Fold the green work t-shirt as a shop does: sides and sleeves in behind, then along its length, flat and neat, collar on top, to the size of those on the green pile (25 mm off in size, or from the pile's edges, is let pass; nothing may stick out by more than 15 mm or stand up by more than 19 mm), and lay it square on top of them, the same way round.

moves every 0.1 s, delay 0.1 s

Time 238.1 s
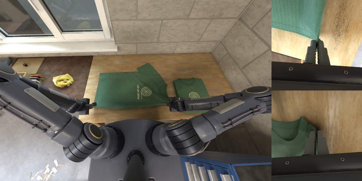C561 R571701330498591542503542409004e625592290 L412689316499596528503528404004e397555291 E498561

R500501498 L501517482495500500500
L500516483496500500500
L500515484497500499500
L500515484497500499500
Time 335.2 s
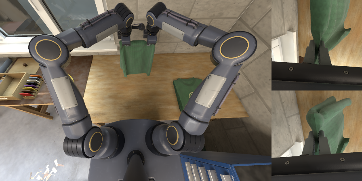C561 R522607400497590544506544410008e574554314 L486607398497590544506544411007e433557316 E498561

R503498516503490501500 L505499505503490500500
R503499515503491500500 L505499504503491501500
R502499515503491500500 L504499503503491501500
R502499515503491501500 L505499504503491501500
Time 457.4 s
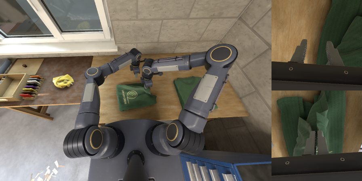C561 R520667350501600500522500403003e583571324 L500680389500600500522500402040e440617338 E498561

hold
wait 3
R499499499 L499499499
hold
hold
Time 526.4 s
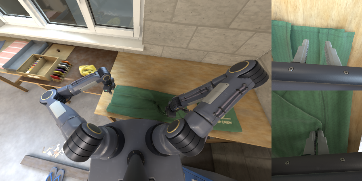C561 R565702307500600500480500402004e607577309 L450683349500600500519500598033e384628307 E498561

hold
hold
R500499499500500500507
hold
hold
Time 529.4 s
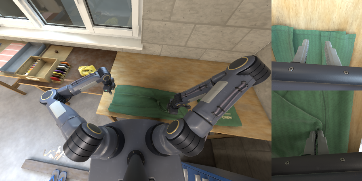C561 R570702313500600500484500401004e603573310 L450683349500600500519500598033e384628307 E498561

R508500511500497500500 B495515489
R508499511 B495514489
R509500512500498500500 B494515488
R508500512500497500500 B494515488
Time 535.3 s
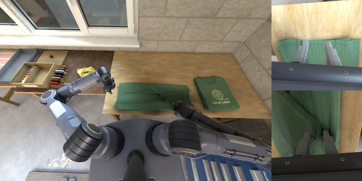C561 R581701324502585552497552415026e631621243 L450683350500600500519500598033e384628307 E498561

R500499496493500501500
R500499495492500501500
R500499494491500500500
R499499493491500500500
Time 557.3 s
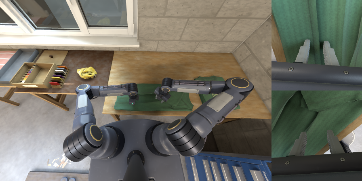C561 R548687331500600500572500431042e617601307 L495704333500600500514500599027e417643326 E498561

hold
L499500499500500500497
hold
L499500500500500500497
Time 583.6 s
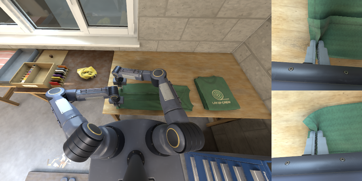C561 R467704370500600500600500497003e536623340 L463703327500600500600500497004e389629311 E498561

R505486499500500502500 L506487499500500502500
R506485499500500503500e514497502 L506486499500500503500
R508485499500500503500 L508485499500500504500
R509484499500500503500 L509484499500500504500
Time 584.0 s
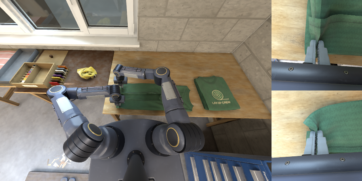C561 R469699370497600500600503497003e541621341 L465698327497600500600503497004e391627314 E498561

R509483499500500504500 L509483499500500503500
R509484499500500504500 L508484499500500503500e512494511
R506490499 L505490499
hold
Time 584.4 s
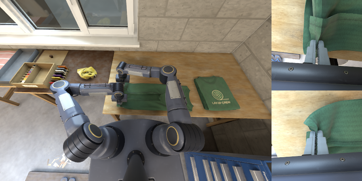C561 R472692370492600500600508497003e549618342 L469692327493600500600507497004e397623319 E498561

hold
L501500499
hold
hold
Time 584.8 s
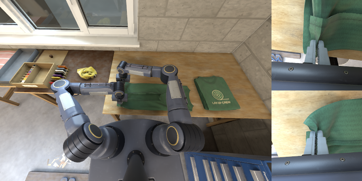C561 R473691370491600500600509497003e549617342 L469690327492600500600508497004e397623320 E498561

hold
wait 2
R497505499500500499500 L497506499500500499500
R493512499500500497500 L493513499500500498500
R491515499500500497500 L491516499500500497500
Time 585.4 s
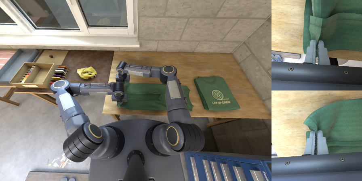C561 R472692370492600500600508497003e548618342 L469691327492600500600508497004e396623319 E498561

R492514500500500497500 L491515499501500496500
R493513500501500497500 L493513499501500496500
R493512499501500497500 L494511499500500497500e491509488
R494511500500500497500 L494510500500500498500e492509489
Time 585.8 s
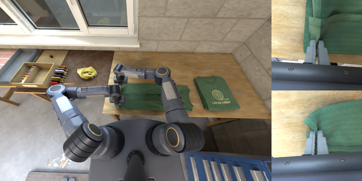C561 R468698370497600500600503497003e540620341 L465698326497600500600503497004e391626314 E498561

R496509500 L495509499500500498500
R497506499 L497507499
R499505500 L498505499
R499504500 L499504499
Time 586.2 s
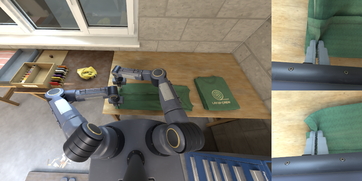C561 R466703371500600500600500497003e535623340 L463703327500600500600500497004e388629310 E498561

R499502499 L500503499
L500501499
hold
hold
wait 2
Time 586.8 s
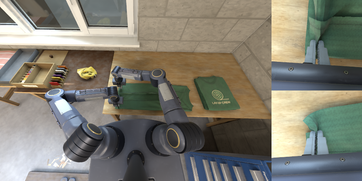C561 R465704371500600500600500497003e534624340 L462704326500600500600500497004e388630309 E498561

R501500500500500500540 L501499499500500500540
R501500499500500500540 L501499499500500500540
R501499499500500500540 L500500499500500500540
R501499499500500500540 L500500499500500501540
R501499499500500500540 L501499499500500501540
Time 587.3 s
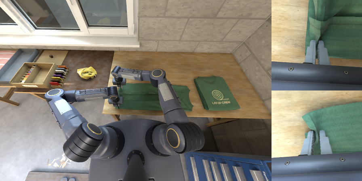C561 R465704371500600500600500497019e534624340 L462704326500600500600500497008e388630309 E498561

L501499500500500500537
hold
hold
hold
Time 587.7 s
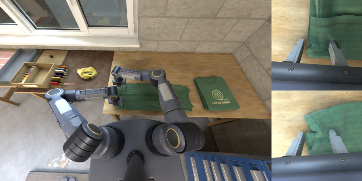C561 R465704371500600500600500497052e534623340 L462704327500600500600500497052e388629309 E498561

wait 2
R500499500 L501499499
R500498499 L500498499
R500497499500500499500e497503499 L500497499500500499500
R499496499500500498500 L500496499500500498500
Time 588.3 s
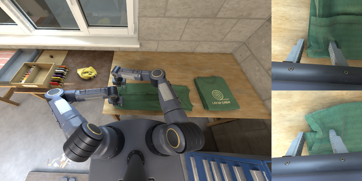C561 R465704371500600500600500497052e534623340 L462704326500600500600500497052e388629309 E498561

R498495498500500497500 L500495499500500497500
R498492498500500497500 L500493499500500497500
R499490498500500497500 L500491499500500497500
R499488498500500497500 L500488499500500497500
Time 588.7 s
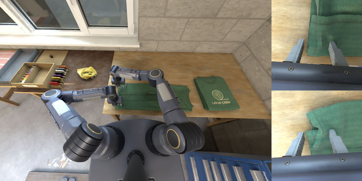C561 R464702370504600500600496497052e531623339 L462702326504600499600496497052e385628307 E498561

R499487498501500497500 L500486499500500497500e495496494
R499489498500500497500 L501489499500500498500
R500494498500500499500 L501495499
hold
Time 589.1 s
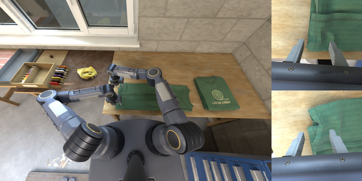C561 R463697370509600500600491497052e528620339 L462697326508600499600492497052e383626305 E498561

hold
hold
R502507499 L501506499
R502514498500500501500 L502514499
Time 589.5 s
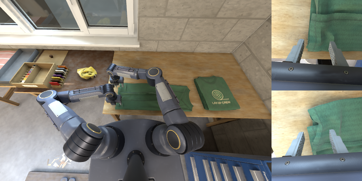C561 R463697370509600500600491497052e528619339 L461697326508600499600492497052e383626305 E498561

R502516497 L502516498
R502514497 L502514498501500501500
R502512498500500501500 L501512498
R501509499 L502508499e502507500
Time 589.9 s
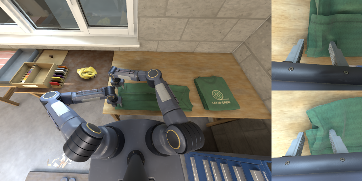C561 R464703369508600500600492497052e528623339 L462703326508600500600492497052e384629305 E498561

R501505499 L501505499e502507499
R501502499
L500502500
hold
hold
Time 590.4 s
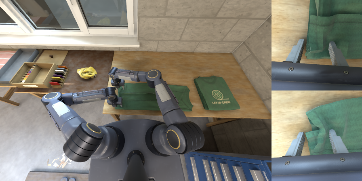C561 R464705369507600500600493497052e528624339 L462705326507600500600493497051e384631305 E498561

R502502499500500500497 L501502499500500500497
L502502499
R503502499
R503502499500500500497 L503502499
R503502499500500500497 L503502499500500499497
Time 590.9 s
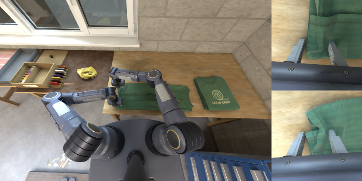C561 R464705369507600500600493497049e529624339 L462705326507600500600493497050e385631305 E498561

R503502499500500500497 L504502499
R503502499500500500497 L503502499500500500497
R503502499500500500497 L504502499
R503502499500500500497 L503502499500500499497
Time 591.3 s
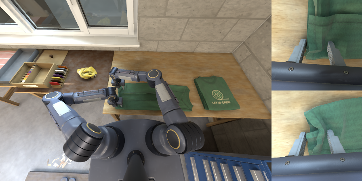C561 R465705369508600500600492497044e529624339 L463705326507600500600493497045e385631306 E498561

R503502499500500500497
R503502499500500500497 L502502499500500499497
R502502499500500500497 L503502499
R502502499500500500497 L503502499500500500497
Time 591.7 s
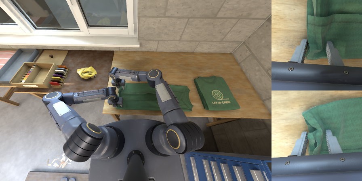C561 R466705369508600500600492497038e529623339 L463705326508600500600492497040e385632306 E498561

R502502499500500500497
R502502499500500500497 L502502499500500499497
R501502499500500501497
R501502499500500501497 L501502499500500500497
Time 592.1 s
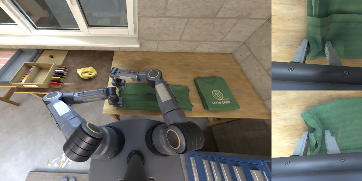C561 R466705369509600500600491497033e529623339 L464705326509600500600491497035e385632306 E498561

hold
R500502499500500500497 L501502500500500501497
hold
R500502498500500501497 L499502499500500500497
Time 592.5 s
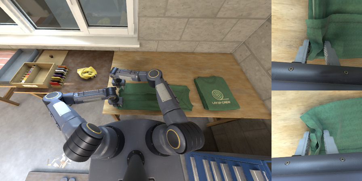C561 R466705369509600500599491496028e529623339 L464705326509600500600491497030e385632306 E498561

hold
R500502499500500501497 L499502499500500501497
Re502506499 L500502499
R501503498500500500497 L500502499500500501497
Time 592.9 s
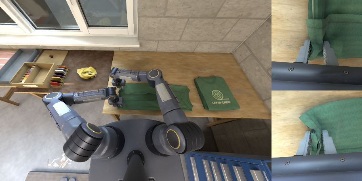C561 R466705369509600500600491496024e529623339 L464705326510600500599490497026e385632306 E498561

R502503498 L500502499500500500500
R502503499500499500497 L501502499500500500497
hold
R502503498500500500497 L501502499500500500497
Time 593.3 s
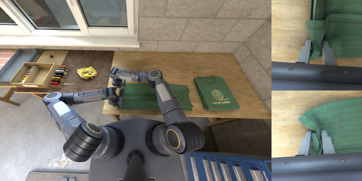C561 R467705369510600500599490497019e530624339 L465705326510599500599490497022e385632306 E498561

L501502499
R502503499499500499497 L501502499499500500497
L502502499
R502503498500500499497 L502502499500500499497
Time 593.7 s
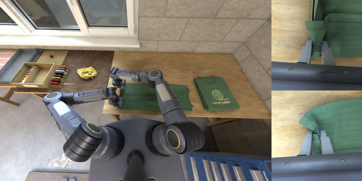C561 R467705369511599500599489497015e530624339 L465705326511599499599489497019e385632306 E498561

R503503498
R503503499500500500497 L502502499500499499497
R503503499500500499500
R503503499500500499497 L502502499500500499500
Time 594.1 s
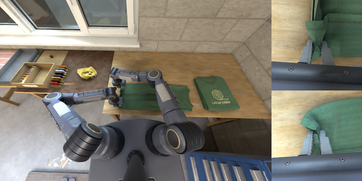C561 R468705369512599500599488497012e530624339 L466705326512599500599488497016e385633305 E498561

R503503498500500499500 L503502499
R503503498 L503502499500500499497
R503503499499500499500
R504503499499500498497 L502502499500500499497e500506497
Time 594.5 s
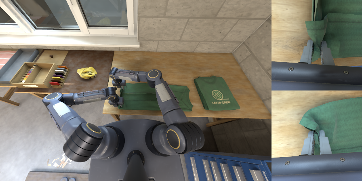C561 R468705369513599500599487497011e529624339 L466705326514599500599486497015e385633305 E498561

R503503499500500499500
L502502499499500500497
hold
L501502499500500500500
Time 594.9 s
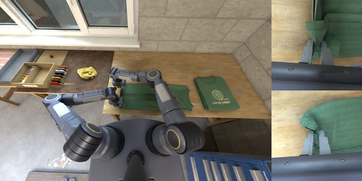C561 R469705369515599500599485497009e529624339 L467705326515599499599485497014e385634304 E498561

hold
L501502499500500500493
R502502498 L501502499500500500493
L501501498500500500495
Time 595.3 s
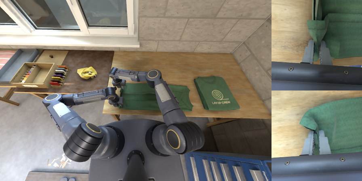C561 R469705369515599500599485497009e529624339 L467705326515599500599485497010e384634304 E498561

R502501499 L501501498500500501495
L501501499
R502500499 L501500499
R502499499500500501500
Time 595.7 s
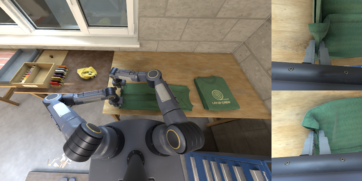C561 R469705369515599500599485497009e529624339 L467705326515599500599485497007e385634304 E498561

R503497499 L501497499500500502500
R503494499500500502500 L502494498500500503500
R503491499500500503500 L503492498500500503500
R503489499500500504500 L504490499500500504500
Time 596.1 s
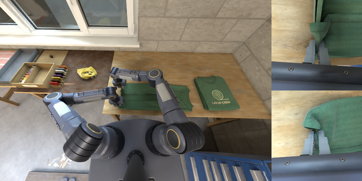C561 R469704369514599500599486497008e531623339 L467704326513599500599487497006e386633306 E498561

R504487499500500505500 L505488499500500505500
R506486499500500506500 L506486499500500506500
R508484499501500506500 L507484499500500506500e514492517
R508483499501500506500 L508482499500500507500e515492518
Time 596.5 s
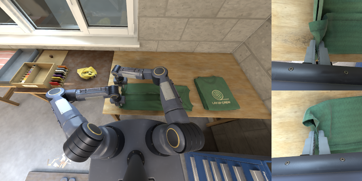C561 R471700369507600500600493497008e538620341 L468700326507600500600493497005e390629311 E498561

R509482499500500507500e526496502 L509482499500500507490
R509483499500500507500e526499501 L509483499500500506500
R507489499e514498501 L507489499500500504500
hold
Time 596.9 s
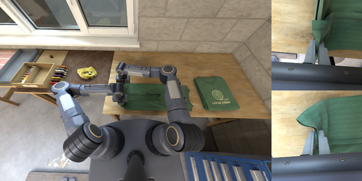C561 R474692369496600501600504497008e549617342 L472691326496600500600504497005e397625319 E498561

hold
R500499499
hold
hold
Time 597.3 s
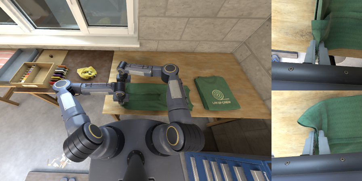C561 R475690368495600501600505497008e550616342 L473690326495600500600505497005e398624320 E498561

R505491499500500502500 L505491499501500502500
R509483499500500503500 L509483499501500503500
R513479499500500504500 L512479499500500504500
R514478499500500504500 L513478499500500504500
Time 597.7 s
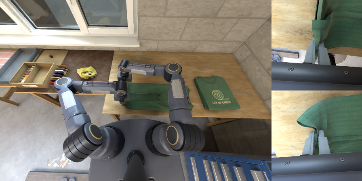C561 R477685368493600501600508497008e553613342 L475685325492600501600508497005e401621323 E498561

R515476499500500504500e522493499 L515476499500500504500
R515475498500500504500 L515475499500500504500e522488513
R516474499500500504500 L516475499500500504500e524482513
R517475498500500503500 L517475498500500504500e525470512
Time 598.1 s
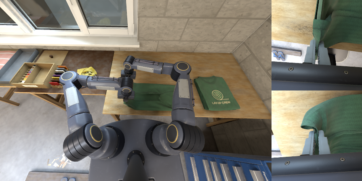C561 R484675368486599501599514497007e564610341 L481675325486599500599514497005e410615329 E498561

R517475499500500503500 L517475499500500504500e525470510
R517476499500500504500 L516476499500500504500e524470507
R516479499500500504500 L515479499500500503500e523470504
R515481498500500503500 L515481499500500503500e522475503
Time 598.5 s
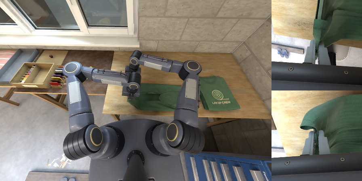C561 R491665368481598501598519497007e573605338 L488665325481598500598519497005e421602333 E498561

R514484499500500503500 L513485498500500503500e520479502
R512487499499500503500 L512488498500500503500e520477500
R512489499500500502500 L511489499500500502500
R510492498500500502500 L510491499500500502500
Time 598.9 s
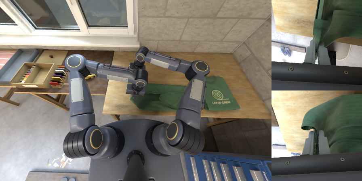C561 R496659368477597501597523497007e581603335 L493659325477597500597523497005e430591334 E498561

R508493498 L508493499500500502500
R508494499500500501500 L507495499
L504497499501500501500
hold
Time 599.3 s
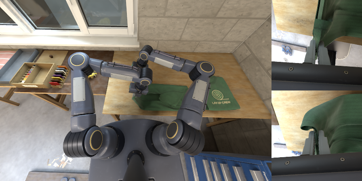C561 R500656368475597501597525497007e586602333 L497656325475597500597525497005e435589334 E498561

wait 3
R500499499
L499499499
L498499499
hold
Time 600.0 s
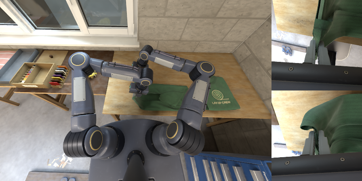C561 R501656368475597501597525497007e586602333 L498656325474597501597526497005e436588334 E498561

hold
hold
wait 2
B500497500
B499489500
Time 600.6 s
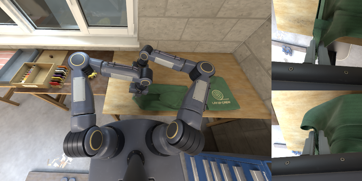C561 R501656368475597501597525497007e586602333 L497656325474597501597526497005e436588334 E498561

B498478500
B497466500
B497456501
B497448501
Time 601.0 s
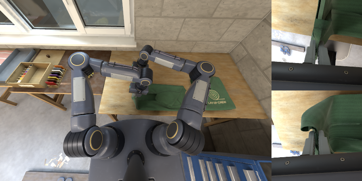C561 R501656368475597501597525497007e584602333 L498656325474597501597526497005e434588334 E498561

B496441501
B495438500
B495435500
B495438500
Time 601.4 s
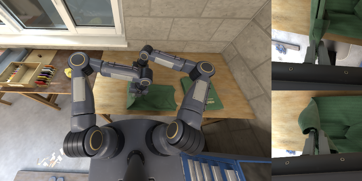C561 R501656368475597501597525497007e582602333 L497656325474597501597526497005e432588334 E498561

B496439501
B496444501
B496453500
B497461500
